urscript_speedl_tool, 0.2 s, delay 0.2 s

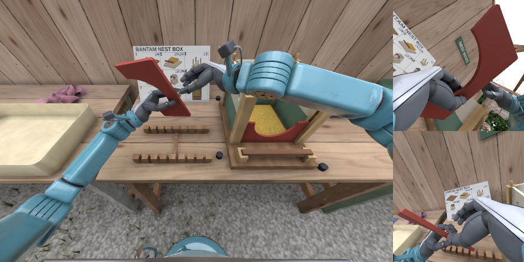R -34 202 361, -86 50 6, 6 -2 100, 33, tips 15 23 124, 23 70 125, 6 71 126. L -77 259 368, 95 -20 -22, -16 26 -95, 3, tips 15 -39 123, 24 -57 124, 6 -58 124. Base. Head 0 48. Camera 495, 0 74 67, 100 0 0

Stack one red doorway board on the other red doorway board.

speedl(in_tool([0.000, 0.000, 0.000, 0.00, 0.00, 0.00]), a=5) # right
rq_move(169) # right
set_thumb([0.000, 0.000, 0.000]) # right
set_index([0.000, 0.000, 0.000]) # right
set_middle([0.000, 0.000, 0.000]) # right
speedl(in_tool([-0.017, 0.006, 0.021, 0.47, 0.45, -0.31]), a=5) # left
rq_move(255) # left
set_thumb([0.000, 0.000, 0.000]) # left
set_index([0.000, 0.000, 0.000]) # left
set_middle([0.000, 0.000, 0.000]) # left
set_base([0.000, 0.000, 0.00])
set_head([0.00, 0.00])
